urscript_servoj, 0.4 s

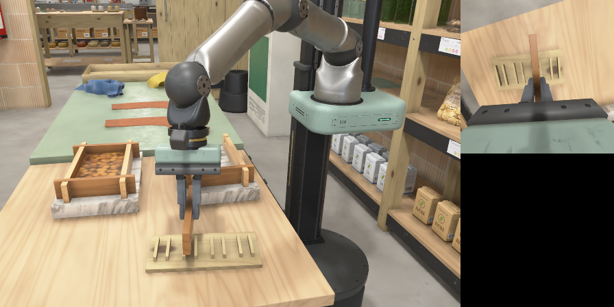R joints 50 66 6 48 2 57 -39, 562 -531 77, 20 -4 -98, -17 -98 1, 11. Torso joints 495. Camera 1165 -585 443, -90 19 -39, 20 98 1
servoj([0.8700, 1.1507, 0.1012, 0.8352, 0.0331, 0.9919, -0.6786])
rq_move(229)
set_torso([0.495])

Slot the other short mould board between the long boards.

servoj([0.8914, 0.8629, 0.0135, 1.2937, 0.0833, 0.7992, -0.4352])
rq_move(254)
